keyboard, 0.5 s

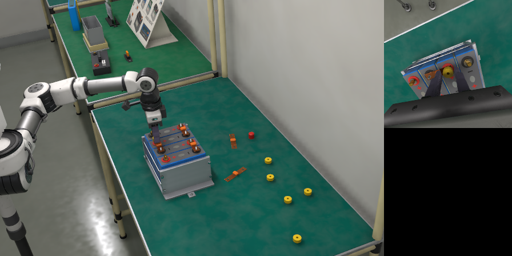R -211 1003 1422, 0 100 0, -22 0 98, 30. Base. Camera 1160, -5 57 82, 100 8 0

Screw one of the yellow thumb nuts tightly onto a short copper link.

> q56
